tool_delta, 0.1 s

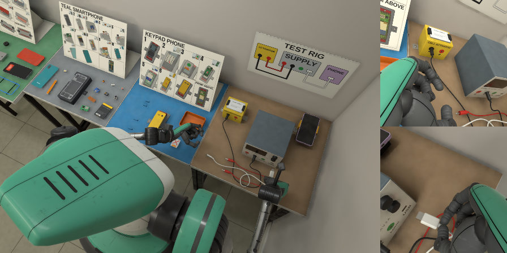R 295 1103 298, -21 79 57, 91 38 -18, 0, tips 18 37 106, 19 52 108, 7 45 63, -10 43 56, -22 41 51. L 11 1044 454, 80 46 -39, -36 -15 -92, 13, tips 17 -27 107, 18 -67 108, 6 -43 74, -10 -40 66, -21 -39 59. Base. Camera 1988, -3 89 45, 100 4 0

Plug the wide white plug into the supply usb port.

R493502519482500508500t500506497i501495497m500500501r500499501l500500500 L500500500500500500501t500500500i500500500m500500500r500500500l500500500 B500500500
